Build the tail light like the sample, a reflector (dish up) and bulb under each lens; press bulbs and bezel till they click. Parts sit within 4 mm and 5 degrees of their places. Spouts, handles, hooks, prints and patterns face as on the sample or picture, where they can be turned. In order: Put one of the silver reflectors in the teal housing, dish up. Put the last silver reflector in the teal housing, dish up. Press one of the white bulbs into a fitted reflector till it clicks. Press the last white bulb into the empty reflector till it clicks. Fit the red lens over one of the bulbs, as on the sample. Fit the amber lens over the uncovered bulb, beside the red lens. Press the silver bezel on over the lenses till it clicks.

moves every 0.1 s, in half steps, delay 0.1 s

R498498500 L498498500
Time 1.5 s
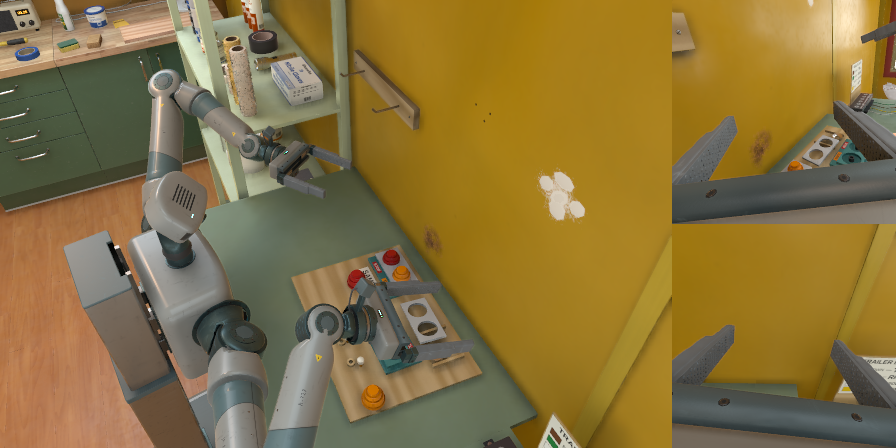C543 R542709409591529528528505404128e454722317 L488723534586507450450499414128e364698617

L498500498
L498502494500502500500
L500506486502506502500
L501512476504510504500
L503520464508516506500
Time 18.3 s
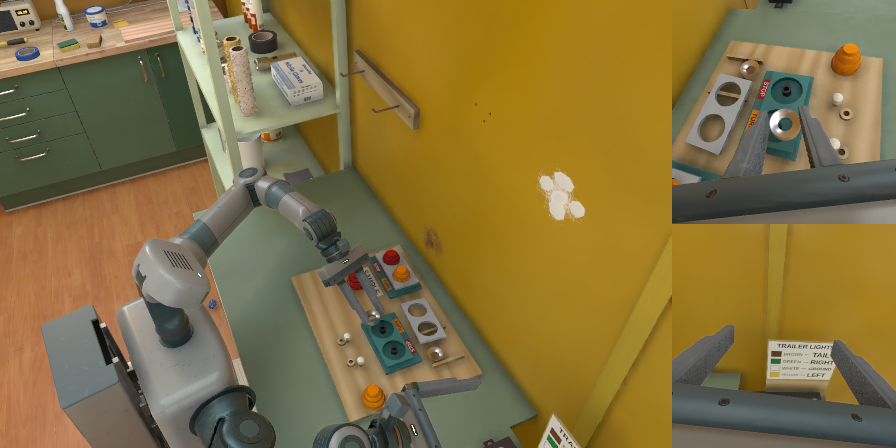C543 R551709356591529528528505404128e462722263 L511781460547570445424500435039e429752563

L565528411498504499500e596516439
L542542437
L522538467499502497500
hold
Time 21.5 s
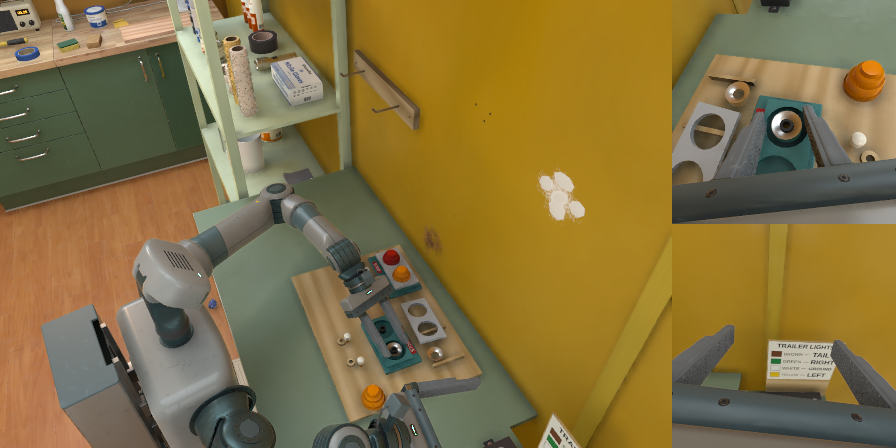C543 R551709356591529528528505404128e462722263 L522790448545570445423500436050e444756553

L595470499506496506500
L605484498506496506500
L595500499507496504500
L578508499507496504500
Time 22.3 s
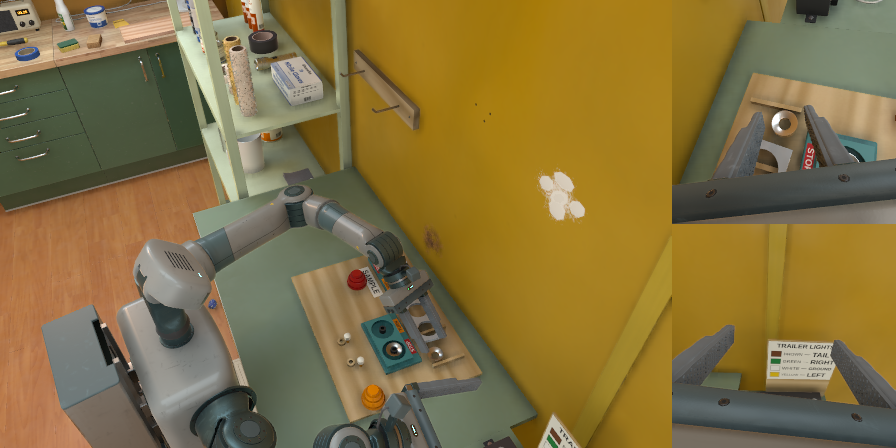C543 R551710356591529528528505404128e462722263 L544788447543576451425499434053e457751541

hold
L498498499
hold
L498500499
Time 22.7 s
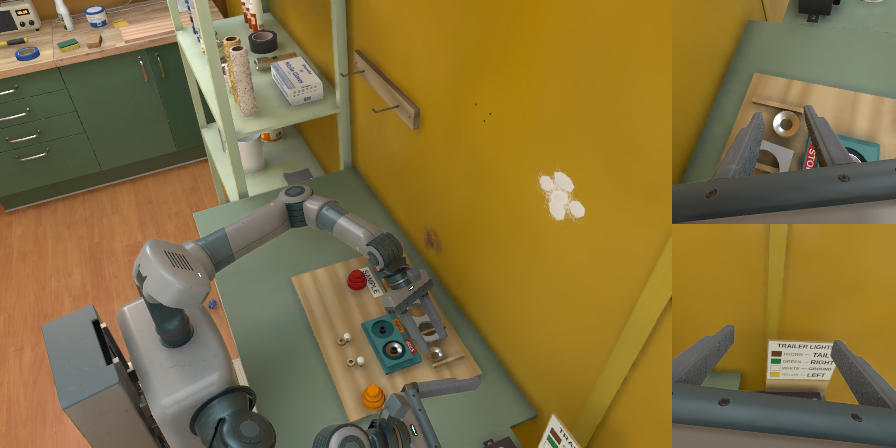C543 R551709356591529528528505404128e462722263 L544788447544576451426500433053e457751541

L503514495
L509532489
L509542489
L506544492e506524492
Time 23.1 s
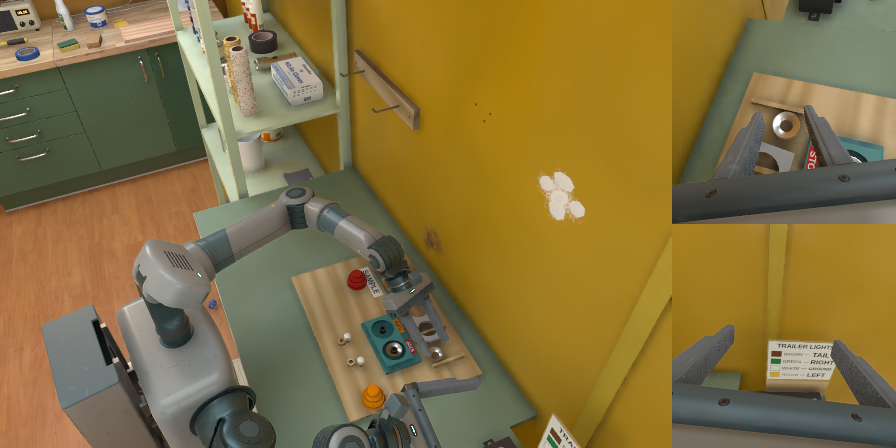C543 R551709356591529528528505404128e462722263 L545792446543576451426500433053e458753540

L502534497e503514495
L499524497e502510497
hold
hold
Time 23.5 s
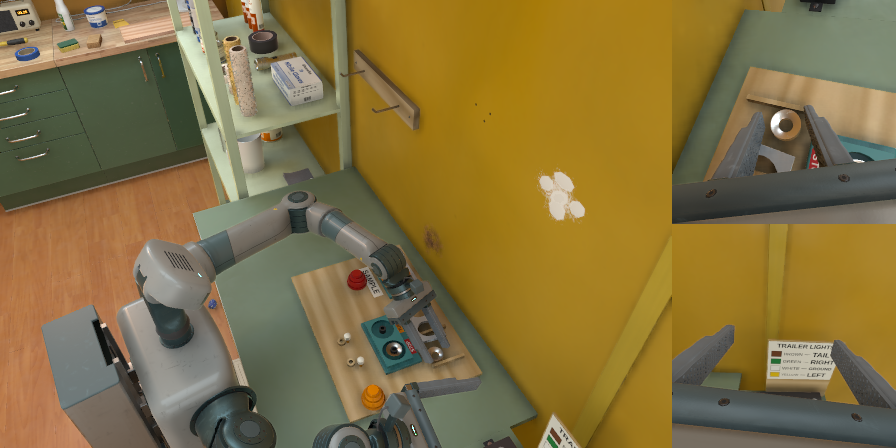C543 R551709356591529528528505404128e463722263 L546796445544576452426500433053e459755539

hold
L497498501500500500481
hold
hold
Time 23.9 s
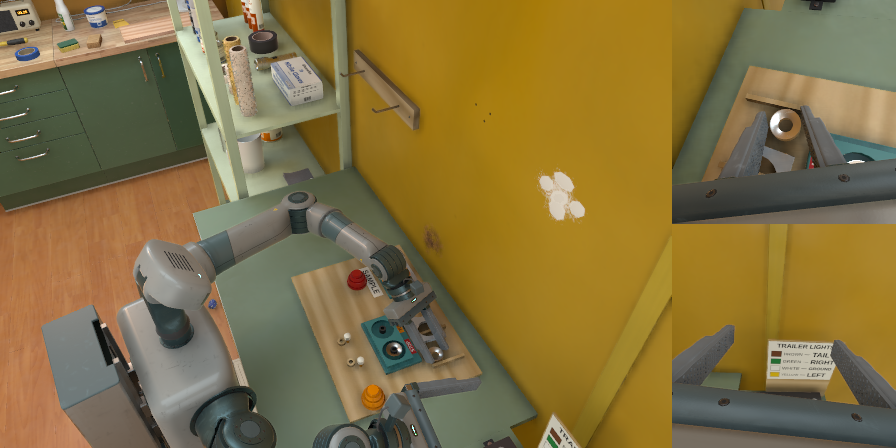C543 R551709356591529528528505404128e463722263 L546797445544576452426500433038e459755539

hold
hold
L497498501498500499494
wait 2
L497498501500500500500
hold
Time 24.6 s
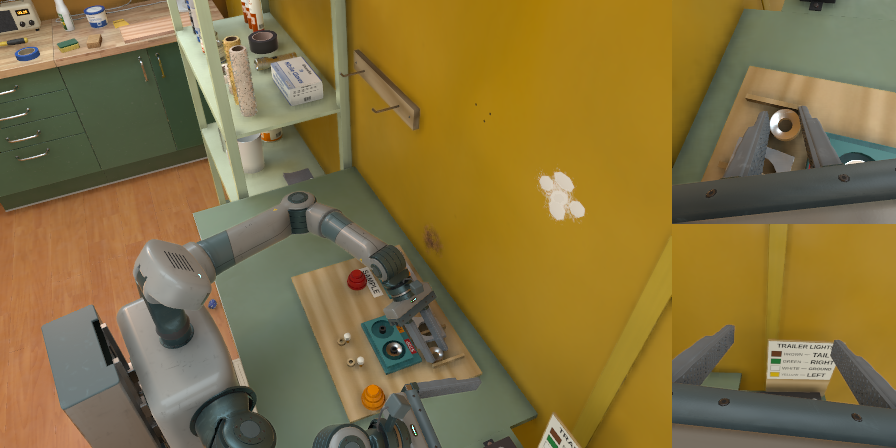C543 R551709356591529528528505404128e463722263 L546797445544576451426500433038e458755539

hold
L493474503
L484450509
L457430524
L429430541500502500500
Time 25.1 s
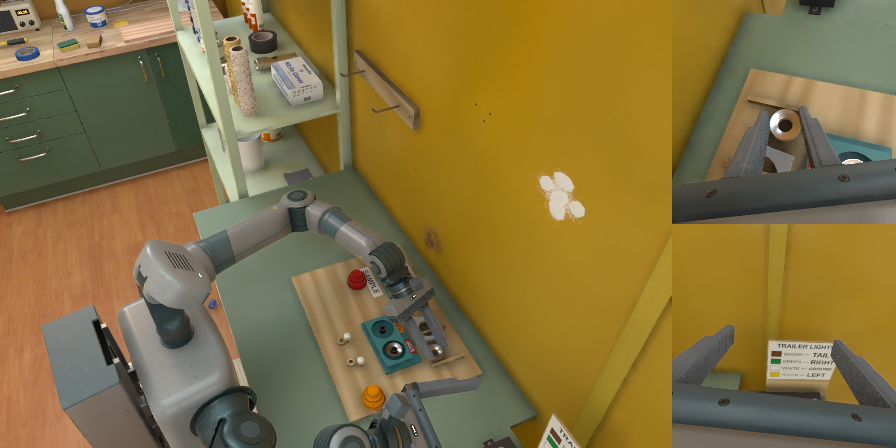C543 R551710356591529528528505404128e463722263 L544791446544576451426500433038e457752541

L403446555
L387464564
L379484568
L379496568
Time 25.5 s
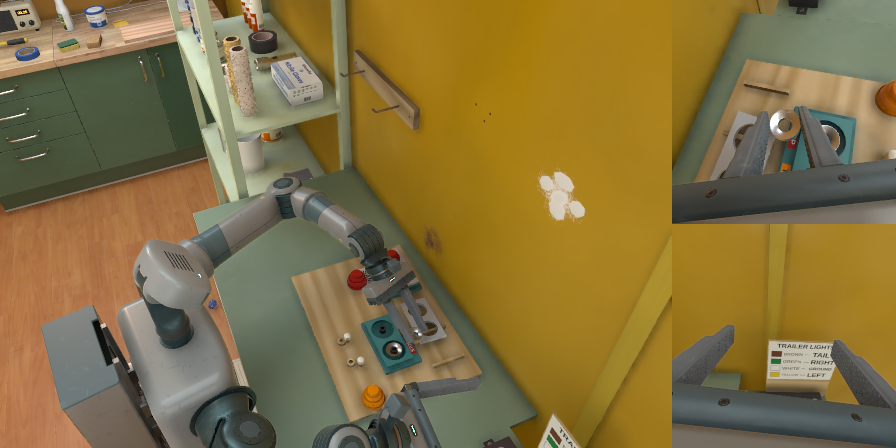C543 R551709356591529529528505404128e463722263 L529784455544575451425500433038e446749552

L396512558
L418522543500504500500
L448522528e451512530
hold
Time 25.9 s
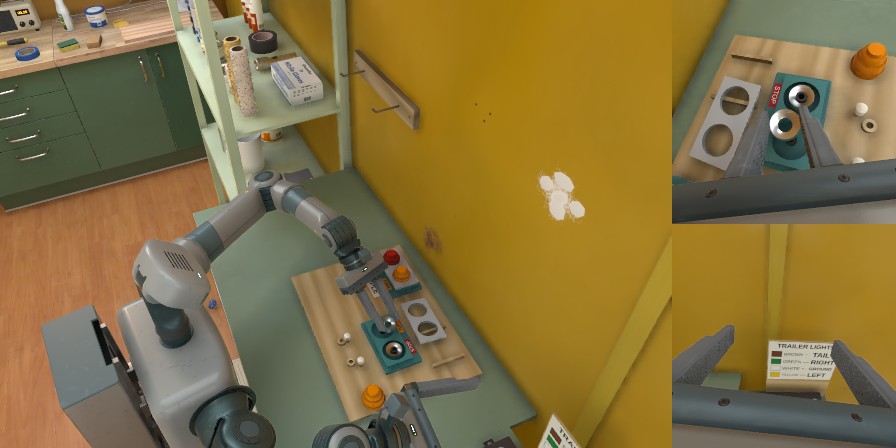C543 R551709356591529528528505404128e462722263 L515787463544575451425500434038e433752561

L488506507
hold
hold
hold
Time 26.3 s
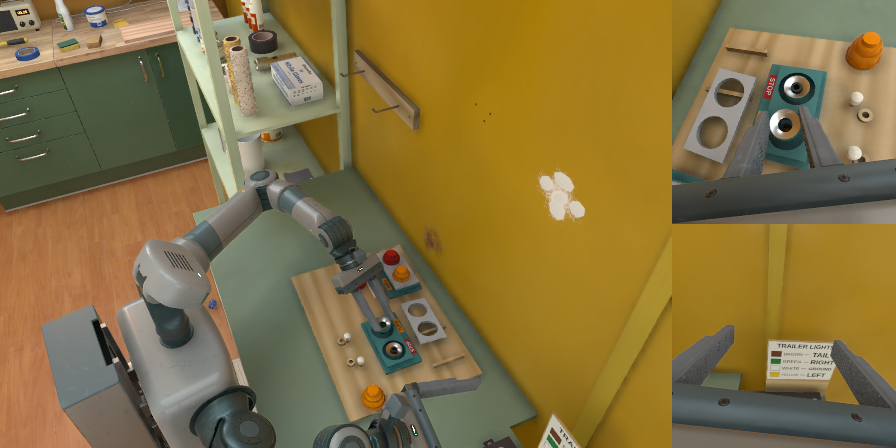C543 R551709356591529528528505404128e462722263 L514788464543575450424500435038e432751561

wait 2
L497504501
L497512501
L497518501
L497518501
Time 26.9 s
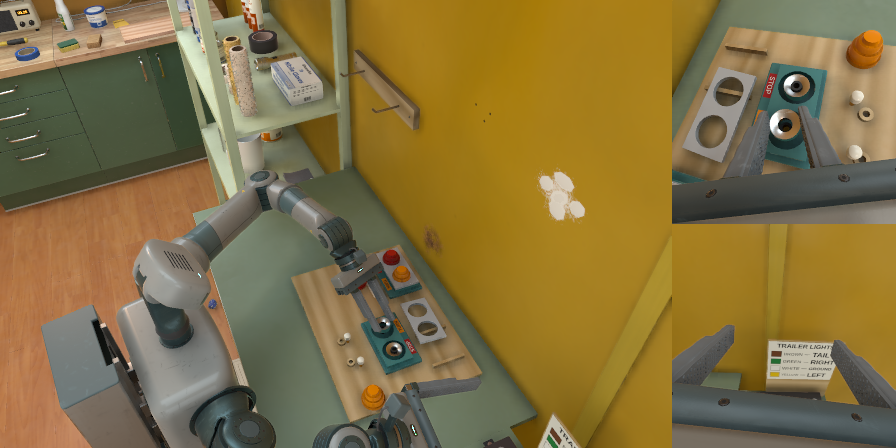C543 R551709356591529528528505404128e463722263 L514789464543575450424500435038e431752561

L497514501
hold
hold
hold
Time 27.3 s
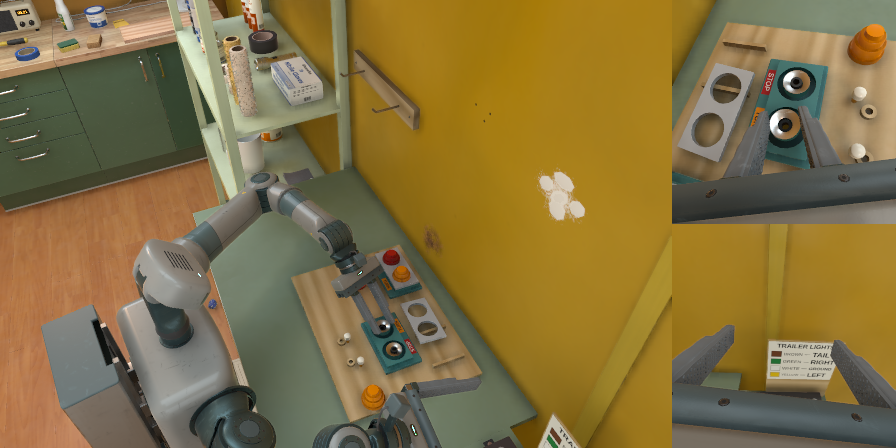C543 R551709356591529528528505404128e462722263 L514791464543575450424500435038e431754561

hold
L497504501
L497510501500500500511
L497510501
hold
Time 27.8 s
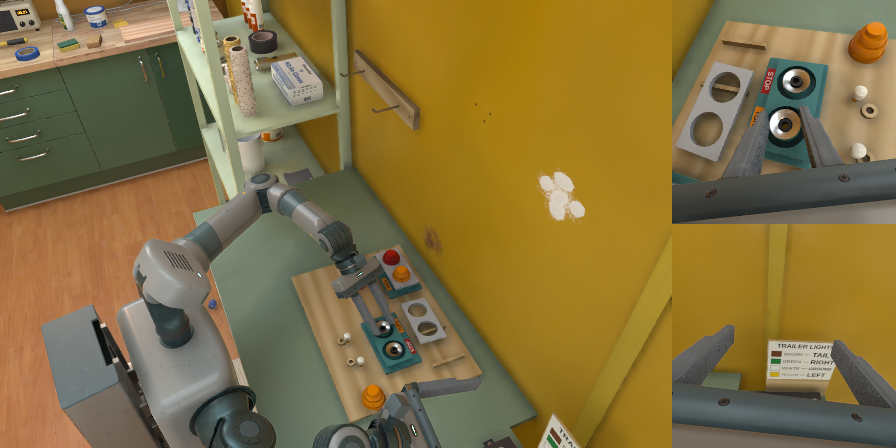C543 R551709356591529528528505404128e462722263 L514793464543575450424500435049e431755561

L499502502
hold
hold
hold
L493476493498504499500
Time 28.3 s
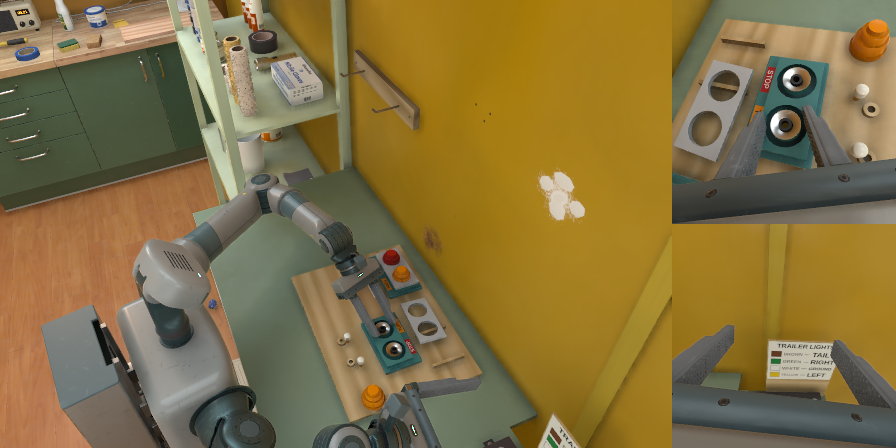C543 R551709356591529528528505404128e462722263 L514793464543575450424500435049e431755561

L484452484495508497500
L465438459493512496500
L445440434492514494490
L428460410492516494500e521488487
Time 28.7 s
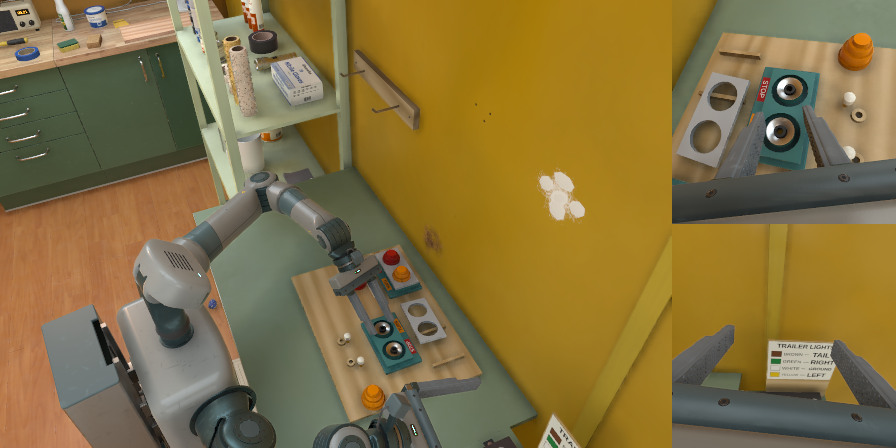C543 R551709356591529528528505404128e462722263 L511786459542573446421500438041e432752561

L422478401492516494500e524496485
L428498410492516494500
L440510428492516494500
L461512454
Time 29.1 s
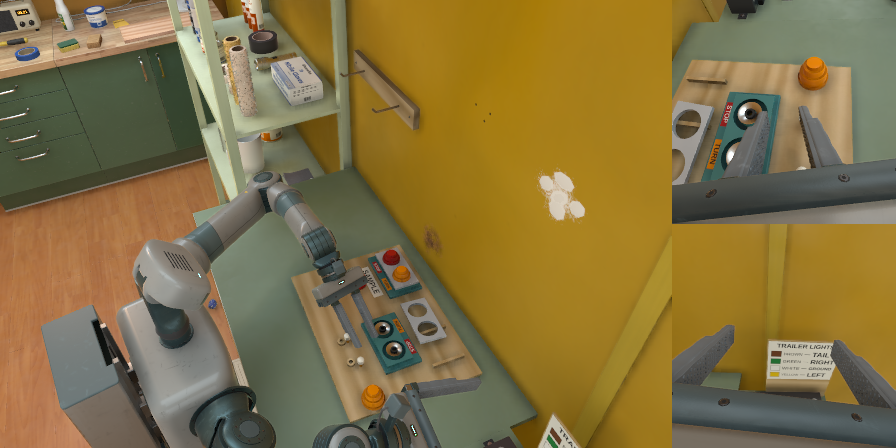C543 R551709356591529528528505404128e463722263 L500784445539570440416500445039e435753559

L477508477
hold
hold
L497500498500502500500
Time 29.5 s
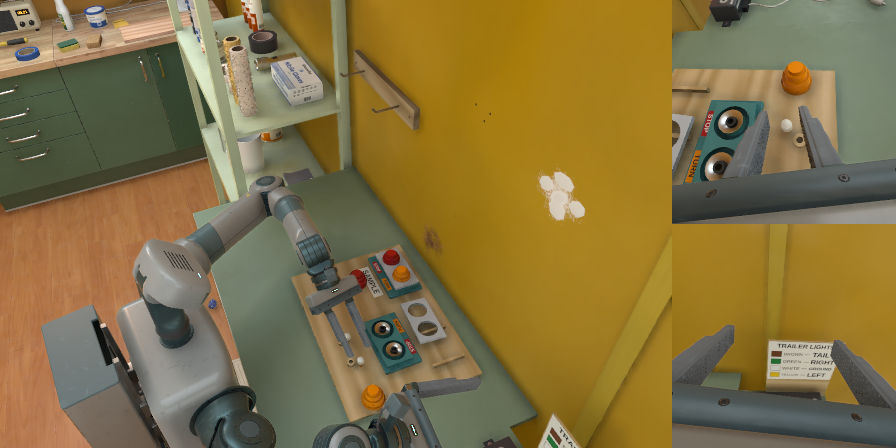C543 R551709356591529528528505404128e463722263 L497785442538569438415500448039e435755559

L497498501
hold
hold
L502514494
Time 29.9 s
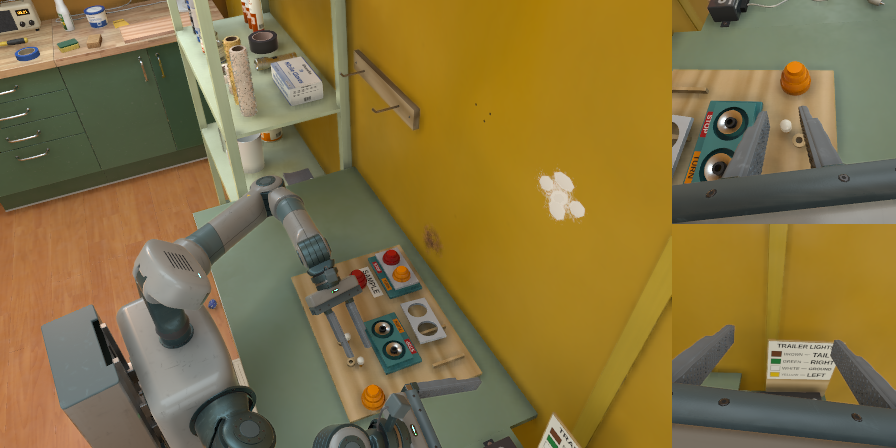C543 R551709356591529528528505404128e463722263 L497785442538569438415500448039e435755559

L506532487
L507544486
L505544489
L501534496
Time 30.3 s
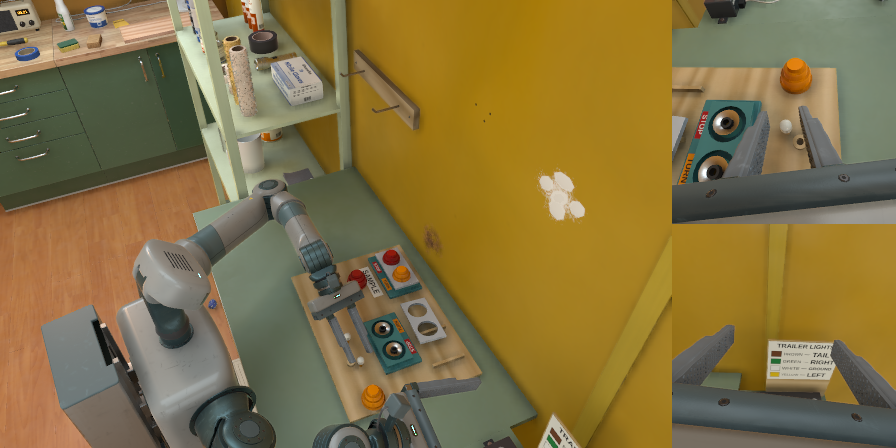C543 R551710356591529528528505404128e463722263 L499791440538569438414500448039e437759557

L498522499
L497512501
hold
hold
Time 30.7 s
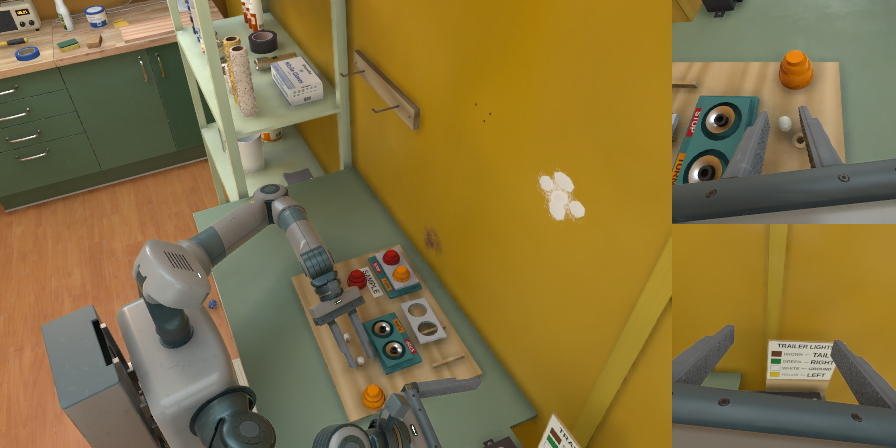C543 R551709356591529528528505404128e463722263 L499794440538569438414500448039e437762557

L497500501500500500461
hold
hold
hold
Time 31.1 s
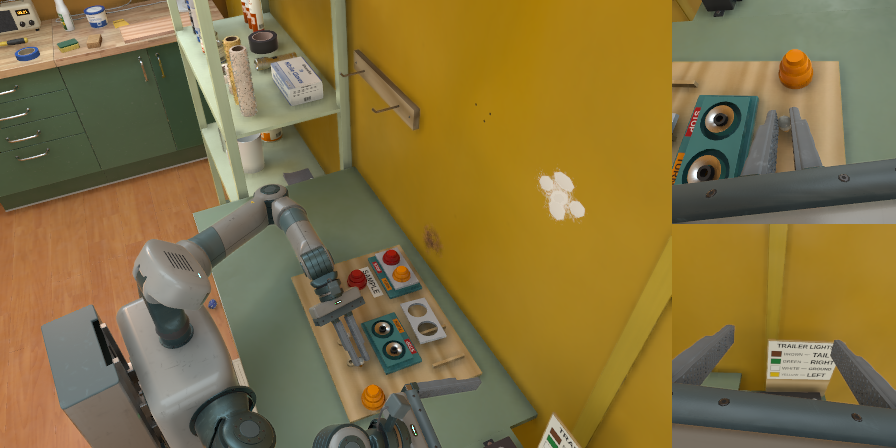C543 R551709356591529528528505404128e463722263 L499794440538569438414500448015e437762557

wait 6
L501472503500498500500
L507444504500496500500e509456501
L530416513e513436499
L558408522500496500500
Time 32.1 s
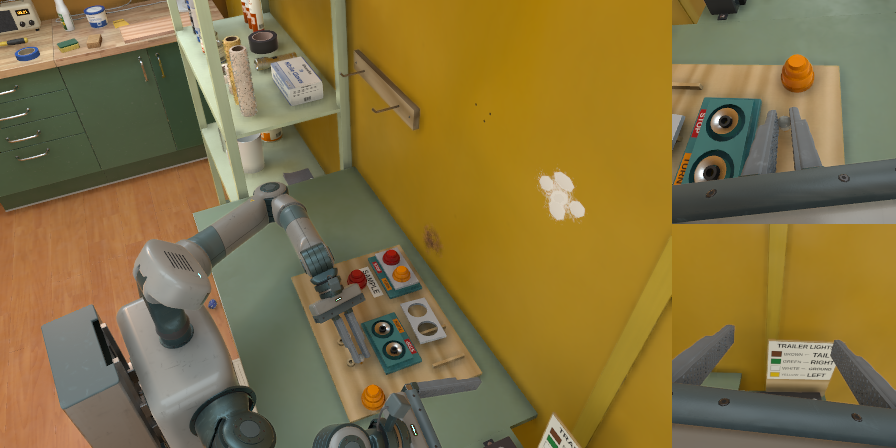C543 R551710356591530528528505404128e463722263 L500788441538569438415500447015e438757557

L590432531500496500500
L609468539500494500500
L596510536
L572536529499494497500
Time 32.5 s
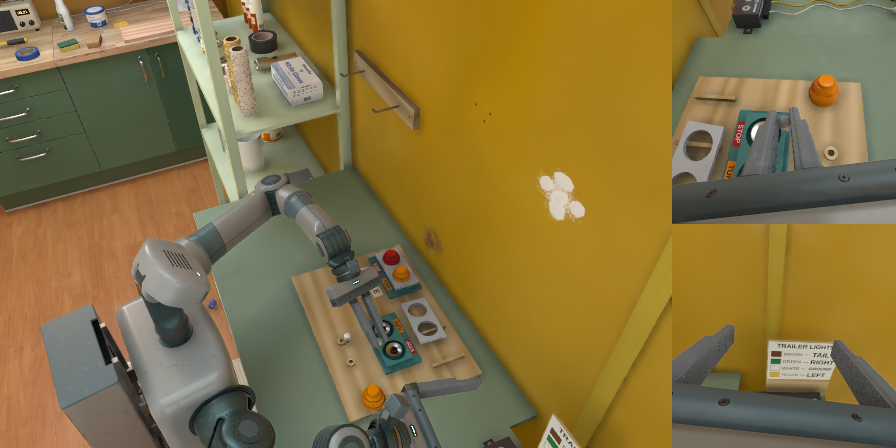C543 R551709356591529528528505404128e462722263 L515781446539569439416499445015e441752555

L539536517
hold
L505508503
hold
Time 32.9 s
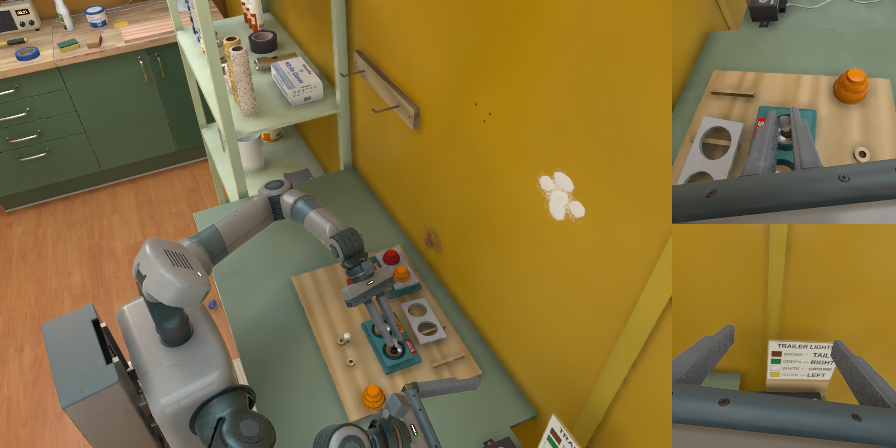C543 R551709356591529528528505404128e462722263 L520785448541568440417500444015e442756554

hold
hold
L497504501
L498508499
L498514499
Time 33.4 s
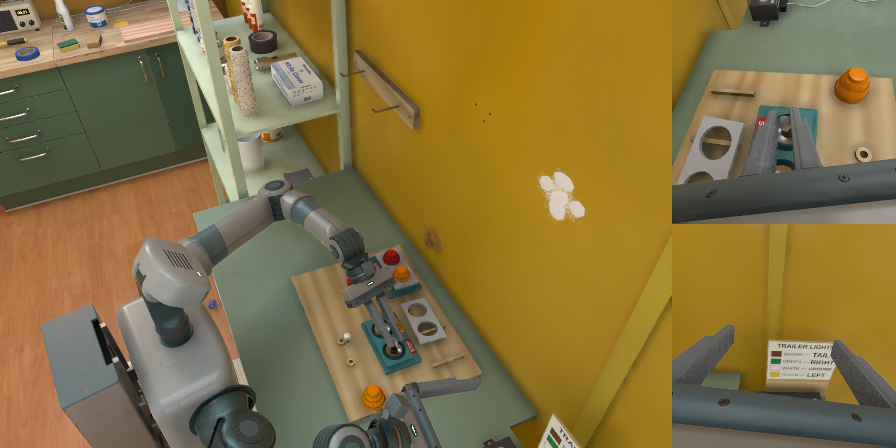C543 R551709356591529528528505404128e462722263 L520786448541569440417500444015e442756554

L498516499
L497514501
hold
hold
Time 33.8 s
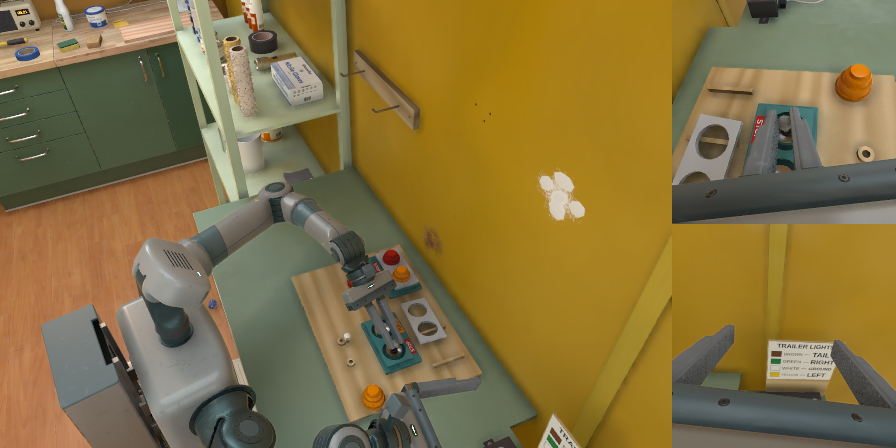C543 R551709356591529528528505404128e462722263 L520788447541568440417500444015e441758554

hold
hold
L497504501
L497512501
L497518501
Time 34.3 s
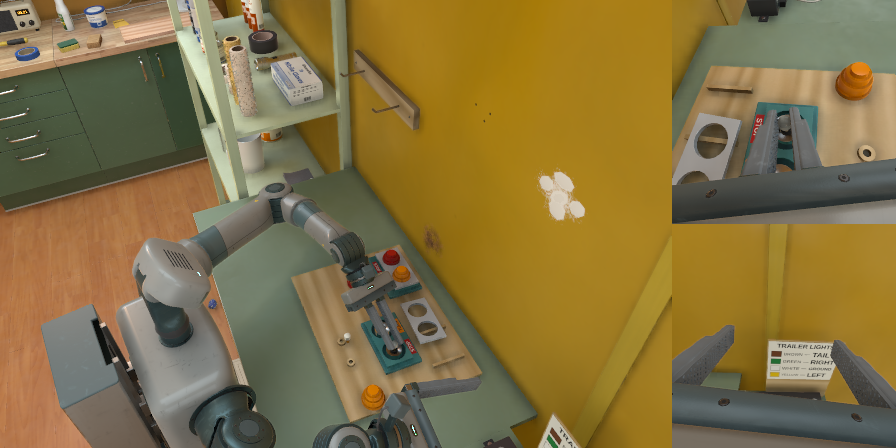C543 R551709356591529528528505404128e462722263 L520789448541569440417500444015e441759554

L497520501
L497522501e501506498
L497528501e500508500
Le500510500
